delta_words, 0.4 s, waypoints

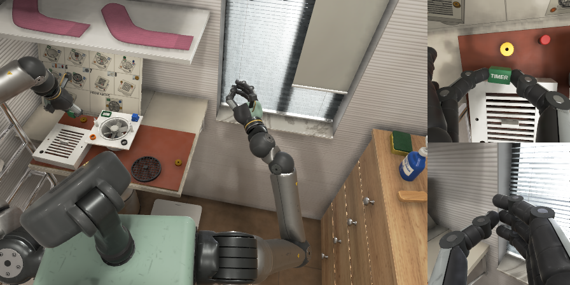R 95 714 817, -28 -10 95, 96 -8 28, 0, tips 0 -8 144, 23 2 146, 0 6 148, -23 2 146. L -503 848 829, -1 93 36, 93 13 -33, 22, tips 0 22 144, 23 -80 144, 0 -18 146, -23 -87 141. Base. Camera 944, 2 77 63, 100 -2 0

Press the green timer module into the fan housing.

R right 1 tipaway 0t500503499i500500500m500497498r500500500 L right 81 up 18 near 9 ccw 8 close 15t500486495i500502501m500520492r500502502 B500500500
